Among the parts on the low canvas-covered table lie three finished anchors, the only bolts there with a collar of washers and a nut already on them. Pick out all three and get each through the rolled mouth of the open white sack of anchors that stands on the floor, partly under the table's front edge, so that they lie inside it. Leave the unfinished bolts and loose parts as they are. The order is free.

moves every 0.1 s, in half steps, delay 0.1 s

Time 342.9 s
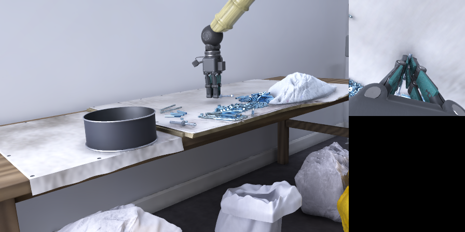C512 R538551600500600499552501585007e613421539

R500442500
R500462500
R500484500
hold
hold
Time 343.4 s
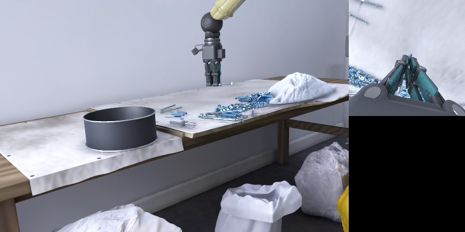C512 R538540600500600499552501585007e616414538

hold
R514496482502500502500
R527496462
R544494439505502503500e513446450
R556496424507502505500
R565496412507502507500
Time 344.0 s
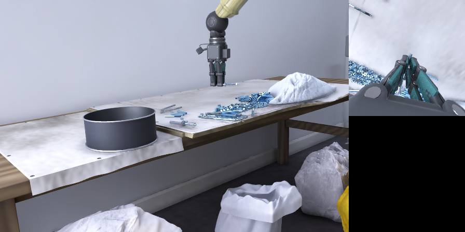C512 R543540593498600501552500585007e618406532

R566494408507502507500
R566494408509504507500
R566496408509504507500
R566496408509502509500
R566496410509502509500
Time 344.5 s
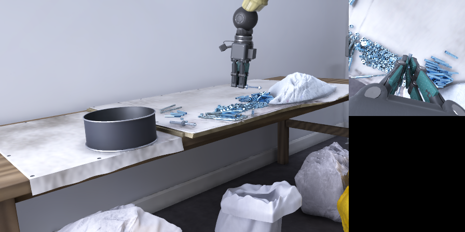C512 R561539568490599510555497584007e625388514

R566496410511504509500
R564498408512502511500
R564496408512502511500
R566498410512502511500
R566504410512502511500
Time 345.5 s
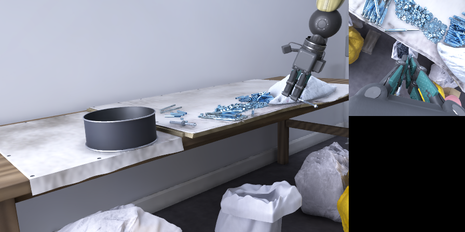C512 R593546522471590531560492579007e633378477

R497612494510502513500e406608523
R488610504508502513500e411616524
R478606515508502513500e421618525
R467602527508502511500
R459596540506500511500
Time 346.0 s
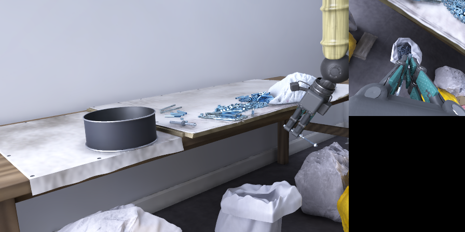C512 R592574520462584540563491578007e610407480

R452588547504500512500
R447584554502502512500
R441580559502502512500
R441578559501502510500
R441576559499502510500
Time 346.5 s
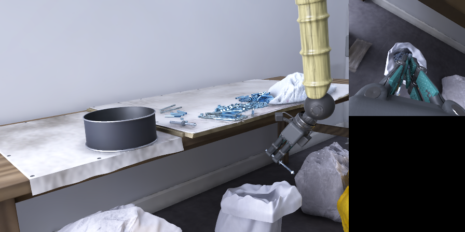C512 R579599533455578543565495576007e598435492

R445576556499500510500
R452578549501500508500
R463576537
R475570524498500502500
R484568516498500502500
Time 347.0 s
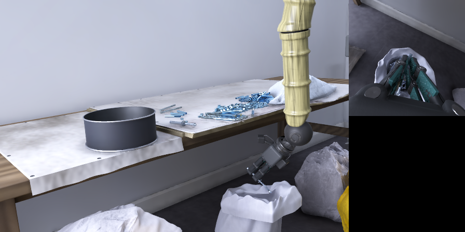C512 R567620546450574545566499575007e593458504

R491570509
R494570503
R496566503
R498550502
R500534500
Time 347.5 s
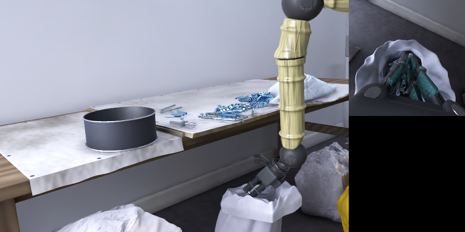C512 R564639549450574544566500575007e593477507

R500514500
R500504500
hold
hold
R502500500500500500523
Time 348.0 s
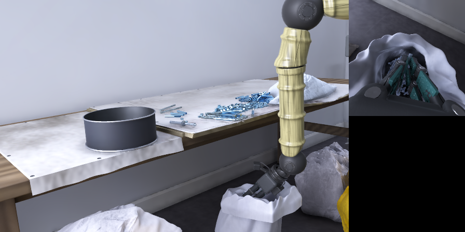C512 R564644549450574544566500575007e593482507

hold
hold
R500498500
R500494500
R500478500
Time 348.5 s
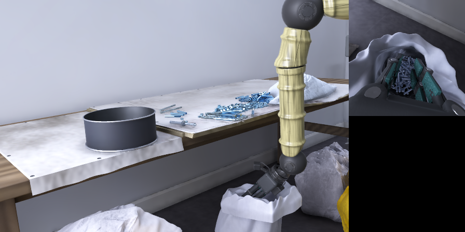C512 R564644549450574544566500575030e593482507

R502456498
R501426496
R503404490
R503396477
R505398461496502499503e506396469
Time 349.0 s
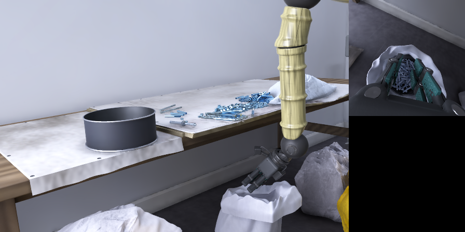C512 R565626547449574544566500575030e593467507

R504408441492502497500
R504416425489502495505
R507426416487502496500
R504428413483502496507
R504430413481502497500
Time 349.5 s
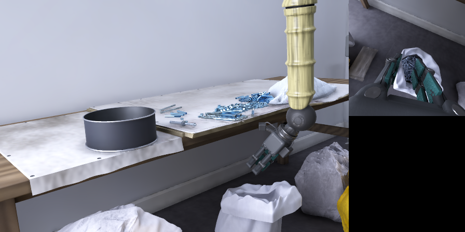C512 R566603529452579538567505574037e596440498

R504430411479502497503
R504430411479502497500
R502426415477502497500
R495420420477502497500
R488414429477500495504
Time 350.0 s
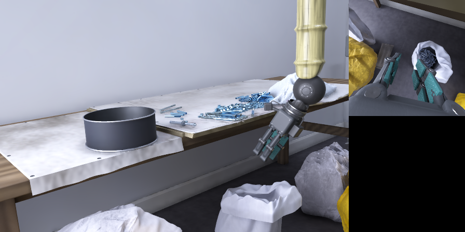C512 R567584505455586523569518570040e604417496

R481408438477500495500
R476404447475500495500
R468400456477498493500
R461398465479498493505
R450400473481498493500
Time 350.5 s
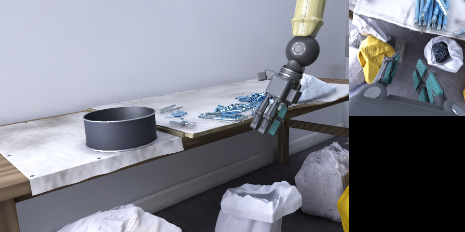C512 R561558491459591505570528566047e618394498

R439408484481498491500
R421428499484498490500
R407448513486498490504
R399472526490498485500
R396490537494500483500
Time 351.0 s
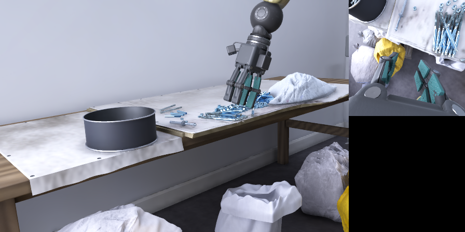C512 R541539490468594490572531563053e627383491

R395502541500500482500
R397506543505500479505
R401506542509500477500
R402504538511500478500
R414504534509500481500
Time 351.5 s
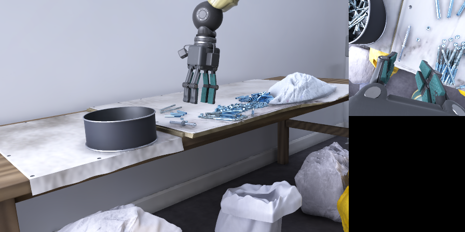C512 R514539502488599493576513563058e612403480

R429506530510500484500
R451504523509502489500
R467502513505502493503
R485500506
hold
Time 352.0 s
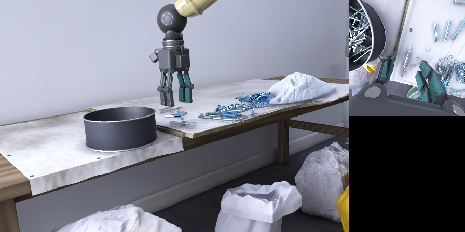C512 R499540508501600500578500563061e601424479

hold
hold
R500500500
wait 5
R502500502
hold
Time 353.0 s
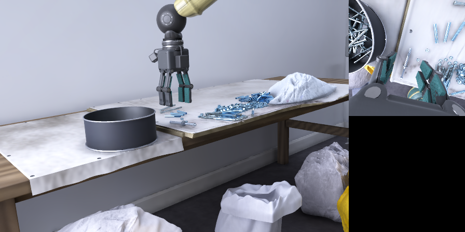C512 R499540508500600500578500563061e601425480

hold
hold
R500514500500500500484
R500530502500500500467
R501544504
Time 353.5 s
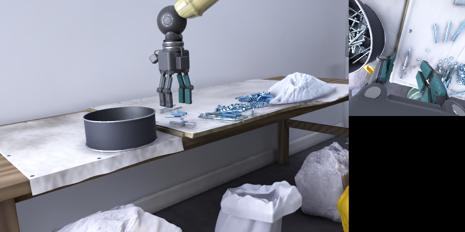C512 R499543509500600500578500563047e600427480

R499546504500500502479
R501544504
R500538502
R500530500
R500522498
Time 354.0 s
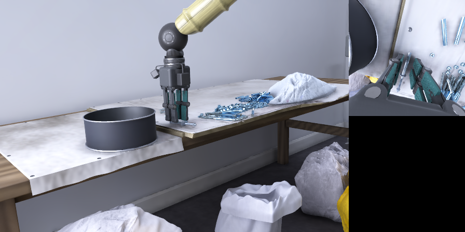C512 R499554510500600500578500563026e598432482

R500512500
R500502500
R500498500500500500474
hold
hold
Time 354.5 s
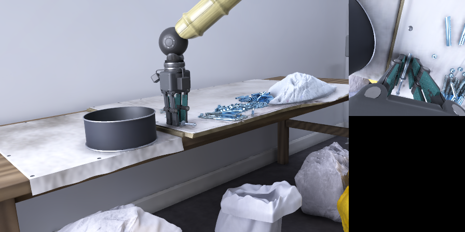C512 R499556510500600500578500563010e598434482

hold
R500496500
R500480500
R500460500
R502440500
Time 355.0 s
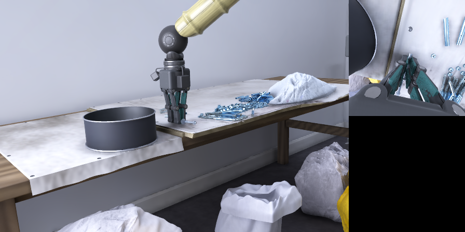C512 R499553510500600500578500563007e598433482

R502432500e514466488
R500442500e512474488
R500464498e507484495
R500482500e502490500
Re500498500
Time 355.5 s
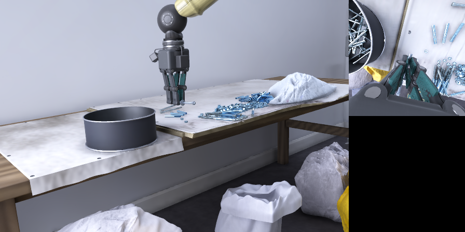C512 R499540510500600500578500563007e601425480

hold
hold
R519498491500500502500
R540498482501498504500
R567494471499498510500
R586494464500498512500e548406485
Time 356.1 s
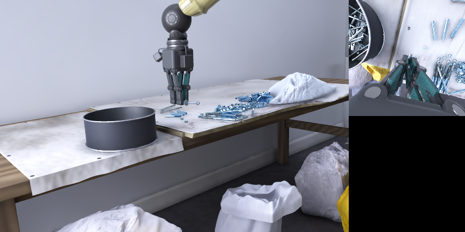C512 R503540508498600500578502563007e604420477

R597494460498498514500e557398502
R599492458498498514500e559404504
R601494456498500516500e559414500
R601496456500500516500e558424498
R601502460502500514500e552436497
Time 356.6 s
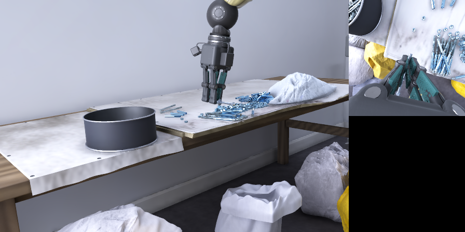C512 R528539497483599499575514564007e619395476

R600512466504498514500e544450496
R596534477510498513500e526472496
R587556490512500512500e504498497
R569578505514500510500
R555592519516500510500
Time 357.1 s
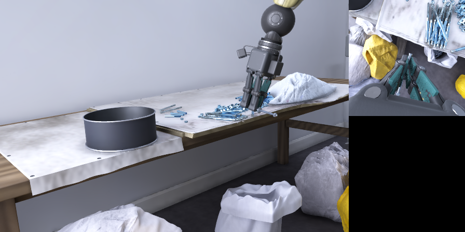C512 R554545488469595504572521566007e628384475

R542598526517500510500
R535598536517500510500e442574502
R528596543519498509500e441584496
R521594552519498509500
R513588563521498509500
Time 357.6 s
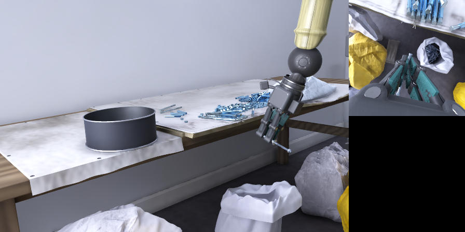C512 R565571496461590519570516569007e614402477

R508582572521498507500
R501574579519498507500
R496570585519498507500
R494568590519498507500
R492566588519498507500
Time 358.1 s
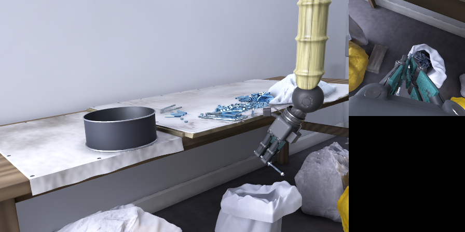C512 R567593516454582534568508573007e601426480

R492566588517498508500
R492566588515498508500
R491568582513498506500
R492570572511498505500
R493570553508500503500
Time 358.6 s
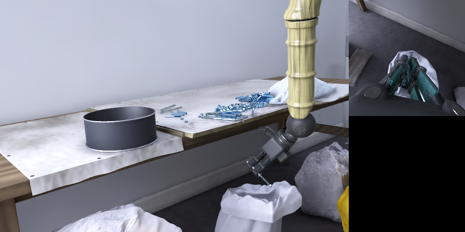C512 R566611539448573544566501575007e594451489

R495568535504500501500
R495568519
R495570511
R497570505
R498564500e502568498
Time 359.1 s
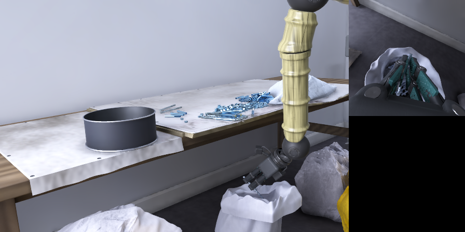C512 R564630549447571547566499575007e592472494

R498550500
R498532500
R500516500
hold
hold
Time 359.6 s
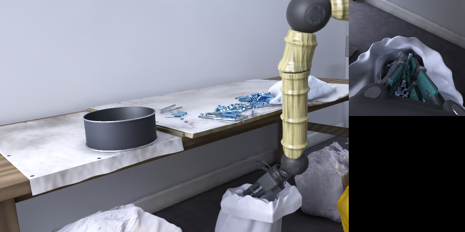C512 R564642549447571547566499575007e592484494

hold
R500498500500500502523
hold
hold
hold
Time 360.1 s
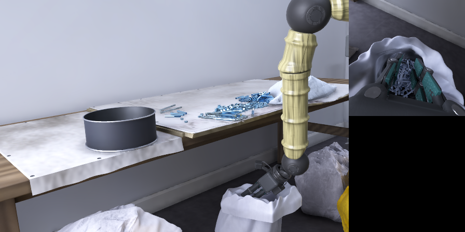C512 R564642549447571547566500575030e592484494

R502488500
R502468500
R501440496
R503414494
R511400488500500500505
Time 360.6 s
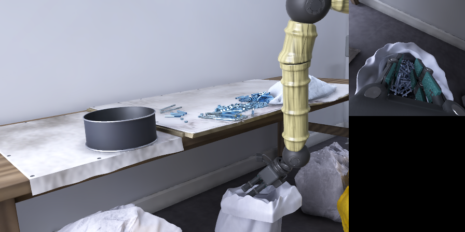C512 R565633548447570547566500575030e592477494

R517394479
R528398468500500498514
R534404457
R538418454502500500510e515422447
R535432459
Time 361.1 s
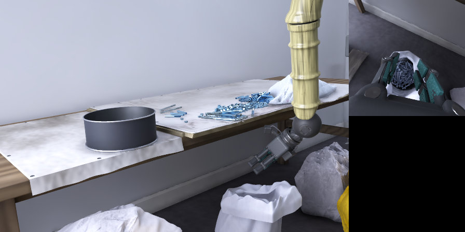C512 R571606540447571546566500576051e594450488

R530450466500500500503e513450476
R521466477e510460513
R512482486e506474527
Re502488518
hold
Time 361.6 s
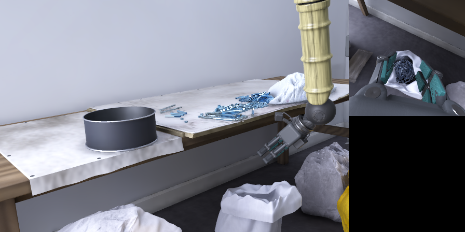C512 R577596533447571546566500576060e597437485

R500500500
hold
hold
hold
hold
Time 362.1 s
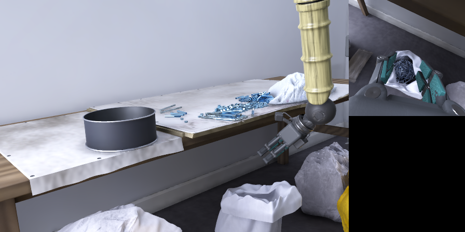C512 R577596533447571546565500576060e597437486

hold
hold
hold
hold
hold
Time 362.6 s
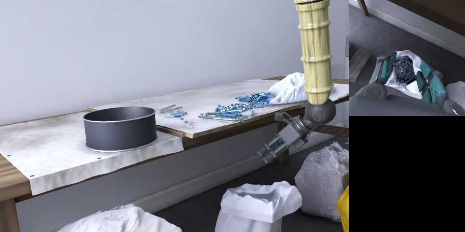C512 R577596533447571546565500576060e597437486

done
